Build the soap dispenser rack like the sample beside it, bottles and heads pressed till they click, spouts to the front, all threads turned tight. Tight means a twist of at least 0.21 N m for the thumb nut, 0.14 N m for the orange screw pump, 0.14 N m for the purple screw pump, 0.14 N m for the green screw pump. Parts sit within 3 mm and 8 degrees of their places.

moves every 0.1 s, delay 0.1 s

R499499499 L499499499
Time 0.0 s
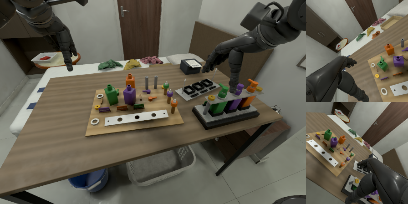C541 R549545334500600500467500594096t515488623i521606624m504606625r487607622l472604602e617506260 L432543354500600500534500406096t515512623i521394624m504394625r487393622l472396602e399532275 E480537

R499495498e502501502 L500495498e503503502
R500487497501500500500e505499505 L500487497e507504505
R500479497e506492506 L500478497501500500500e512500507
R500474498e504484506 L500473498e515495506
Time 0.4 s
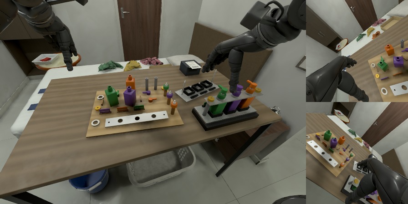C541 R549545335500600500467499594096t515488623i521606624m504606625r487607622l472604602e618508262 L432542355500600500534500406096t515512623i521394624m504394625r487393622l472396602e400535277 E480537

R499473499e502480505 L499474499e516493506
R499477500e501480504 L498478499e515493505
R498484500e502482504 L498486500e514497505
R498493500499500500500e502491504 L499495501499500500500e512504505
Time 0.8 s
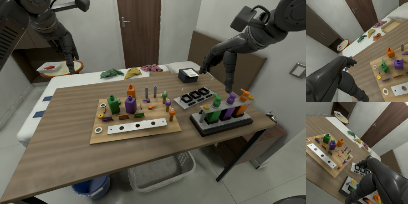C539 R548545339500600500467500594096t515488623i521606624m504606625r487607622l472604602e617511269 L430542359500600501534501406096t515512623i521394624m504394625r487393622l472396602e404543283 E480537

Le508505504
hold
hold
hold
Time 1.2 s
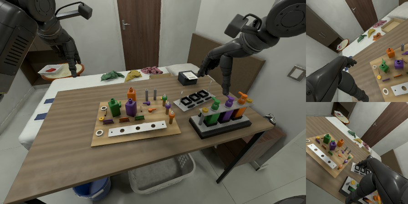C538 R547547340500600499467501594096t515488623i521606624m504606625r487607622l472604602e617511270 L430545361500600500534500406096t515512623i521394624m504394625r487393622l472396602e407547285 E480537

hold
B499498498
B497490493
B494479486
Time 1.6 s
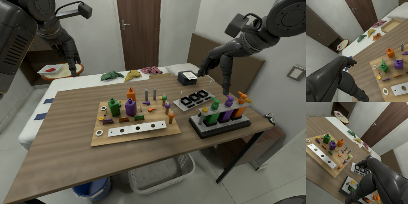C538 R547547340500600499467501594096t515488623i521606624m504606625r487607622l472604602e618511271 L430545360500600500534500406096t515512623i521394624m504394625r487393622l472396602e408547285 E480537

B490469478
B487461471
B484453466
B482447463
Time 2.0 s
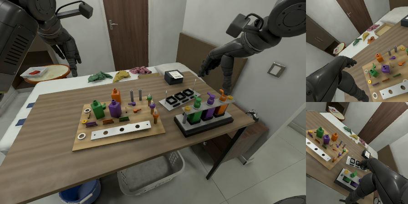C538 R548547340500600499467501594096t515488623i521606624m504606625r487607622l472604602e616512271 L431545360500600500534500406096t515512623i521394624m504394625r487393622l472396602e405546284 E480537

B481444460
B481445460
B481445460
B482449463
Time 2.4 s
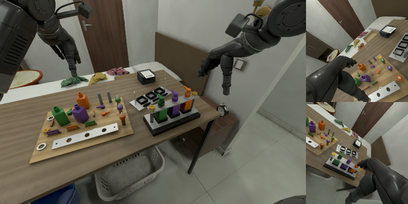C539 R547547340500600499467500594096t515488623i521606624m504606625r487607622l472604602e614511271 L430545360500600500534500406096t515512623i521394624m504394625r487393622l472396602e403546283 E480537

B484455467
R497498498 B487462472
B491470479
B494480486
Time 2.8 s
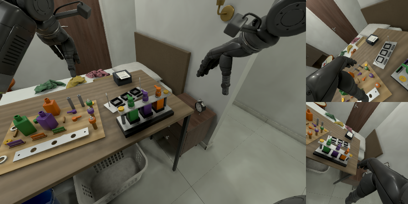C538 R546547340500600500467500594096t515488623i521606624m504606625r487607622l472604602e614511271 L429544360500600500534500406096t515512623i521394624m504394625r487393622l472396602e403547284 E480537

B497491493
B503496496
B512493492
B523486485
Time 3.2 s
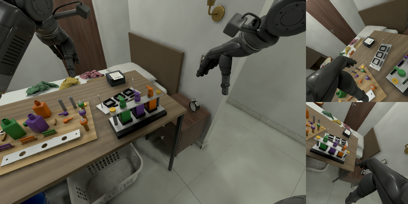C538 R546547340500600500467500594096t515488623i521606624m504606625r487607622l472604602e617510271 L429544360500600500534500406096t515512623i521394624m504394625r487393622l472396602e406547285 E480537

B532478478
B539472472
B546467468
B551465464
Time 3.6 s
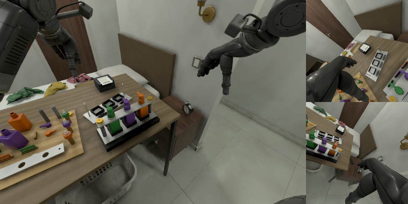C538 R547547341500600500467500594096t515488623i521606624m504606625r487607622l472604602e617511270 L430545361500600500534500406096t515512623i521394624m504394625r487393622l472396602e407546282 E480537

B553463463
B552463462
B552463463
B549466465
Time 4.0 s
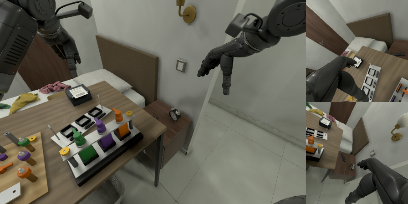C539 R547547340500600499467500594096t515488623i521606624m504606625r487607622l472604602e617511268 L430545360500600500534500406096t515512623i521394624m504394625r487393622l472396602e406546280 E480537

B544469469
B537474473
B530479478
B521486485
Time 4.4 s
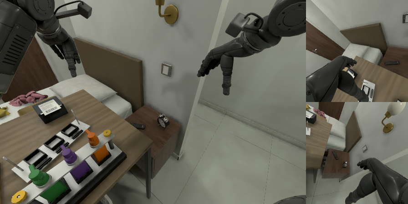C539 R547547339500600499467501594096t515488623i521606624m504606625r487607622l472604602e616511268 L430545360500600499534500406096t515512623i521394624m504394625r487393622l472396602e406546281 E480537

B511493492
hold
hold
hold
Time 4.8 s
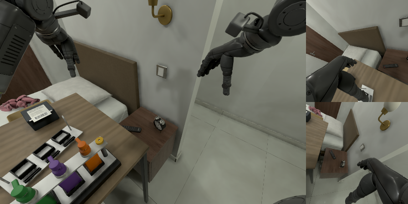C539 R547547339500600499467500594096t515488623i521606624m504606625r487607622l472604602e617511269 L430545359500600500534500406096t515512623i521394624m504394625r487393622l472396602e407547284 E480537

hold
hold
hold
hold
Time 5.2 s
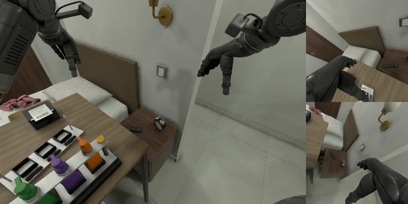C538 R547547340500600499467500594096t515488623i521606624m504606625r487607622l472604602e618511270 L430545361500600500534500406096t515512623i521394624m504394625r487393622l472396602e407546285 E480537

hold
hold
hold
E502500
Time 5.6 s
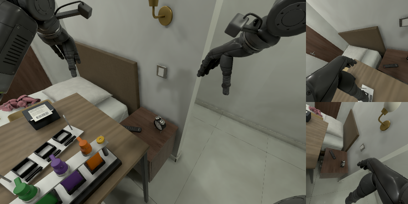C538 R547547340500600499467500594096t515488623i521606624m504606625r487607622l472604602e618511270 L430545360500600500534500406096t515512623i521394624m504394625r487393622l472396602e407546285 E480537

E515500
E540500
E573500
E605501
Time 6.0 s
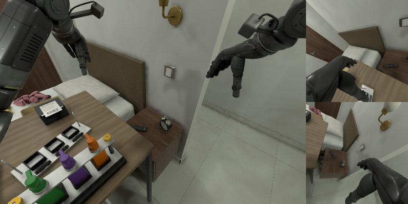C539 R557547335500600500475500597096t515488623i521606624m504606625r487607622l472604602e621511259 L442545366500600500525500403096t515512623i521394624m504394625r487393622l472396602e413546293 E485537

E631501
E647501
E653500
E648500
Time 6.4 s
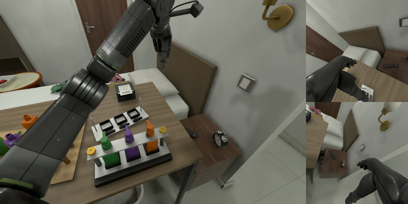C539 R604547288500600500530500595096t515488623i521606624m504606625r487607622l472604602e618511190 L523545375500600500471500404096t515512623i521394624m504394625r487393622l472396602e460546329 E517537

E632501
E606501
E573501
hold
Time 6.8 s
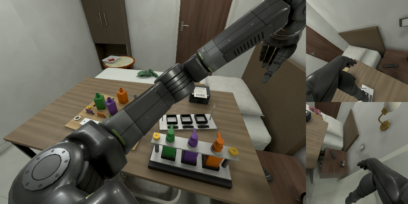C538 R620547224499600500576500565096t515488623i521606624m504606625r487607622l472604602e580511133 L596545340500600500425500434096t515512623i521394624m504394625r487393622l472396602e518547334 E549537

hold
hold
hold
hold
hold
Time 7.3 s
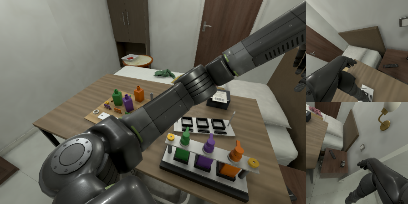C538 R619547212499600500582500558096t515488623i521606624m504606625r487607622l472604602e571511126 L606545331500600500419500442096t515512623i521394624m504394625r487393622l472396602e528547332 E554537

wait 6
L497498501
hold
hold
hold
hold
Lr500502500
Li501500500m501500500r500520501l501508504
Li502500500r501551487l503537506
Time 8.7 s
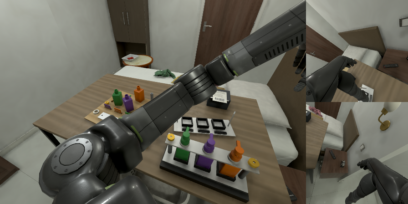C538 R619547212499600500582500558096t515488623i521606624m504606625r487607622l472604602e571511126 L606545331500600500419500442096t515512623i521394624m504394625r487394622l472396602e527547332 E554537

Li502500500m502500500r502562457l507561486
Lr502541448l506552460
Lr502514463l504525456
Lr501501487l500503475
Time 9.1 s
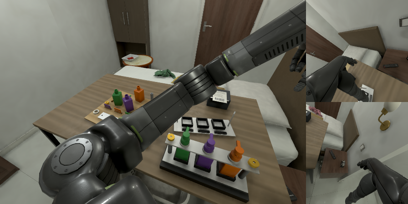C538 R619547212499600500582500558096t515488623i521606624m504606625r487607622l472604602e571511126 L606545331500600500419500442096t515512623i523394624m506394625r489459583l478457589e527547332 E554537

Ll501500492
Lr500499496l500500495
L498501503l500500496
L496505508498501500500r500500498l500500498
